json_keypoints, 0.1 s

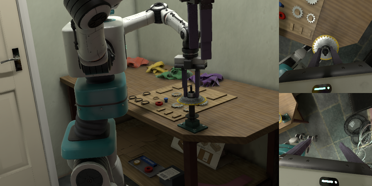R 333 -425 460, 0 0 -100, 0 -100 0, 128. L 410 92 155, -1 1 -100, 88 -47 -1, 40. Base. Camera 136 -1299 650, 4 95 -32, 99 -6 -8
{"right": {"points": [332.6, -425.3, 580.3, 332.7, -351.5, 460.2, 332.7, -499.5, 460.4]}, "left": {"points": [410.6, 91.0, 275.2, 436.0, 77.7, 155.0, 383.5, 105.7, 155.5]}, "base": [0.0, 0.0, 0.000]}

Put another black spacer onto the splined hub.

{"right": {"points": [332.6, -425.4, 580.4, 332.7, -351.6, 460.3, 332.7, -499.6, 460.5]}, "left": {"points": [410.5, 91.1, 275.4, 442.6, 74.2, 155.2, 376.9, 109.3, 155.7]}, "base": [-0.1, 0.0, 0.000]}
